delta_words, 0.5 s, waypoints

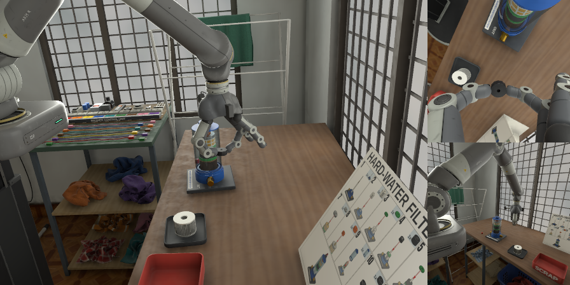R -11 422 945, -1 100 0, 88 1 48, 27, tips 0 -26 157, 30 117 164, 0 24 160, -30 116 164. Base. Camera 1437, -3 38 92, 100 8 0

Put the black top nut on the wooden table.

R right 2 down 125 near 11 cw 27 close 4t500502500i500503497m500497499r500502500 B500500500
